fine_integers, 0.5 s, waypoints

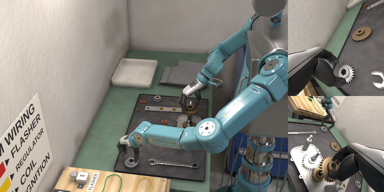R 342 -32 142, 0 0 -100, 94 35 0, 27, tips 15 24 124, 24 66 125, 6 66 125. L 576 247 55, 0 0 -100, -84 53 0, 52, tips 15 -13 125, 23 -80 126, 7 -80 126. Base. Camera 291 1300 1089, 17 -82 -56, -98 -18 -3
34249,-3228,14220,-17917,-25795,-36,2735,1492,2370,12424,2432,6607,12524,552,6604,12488,57594,24705,5490,15149,-27515,-49,5219,1457,-1289,12478,2350,-8011,12571,670,-8005,12564,0,0,0

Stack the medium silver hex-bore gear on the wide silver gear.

34354,-3319,10186,-17723,-26001,-98,1236,1713,4584,11769,2239,5450,12163,545,5667,12115,57582,24706,5489,15149,-27516,-47,5208,1465,-1348,12478,2348,-8031,12572,674,-8020,12565,9,-1,0
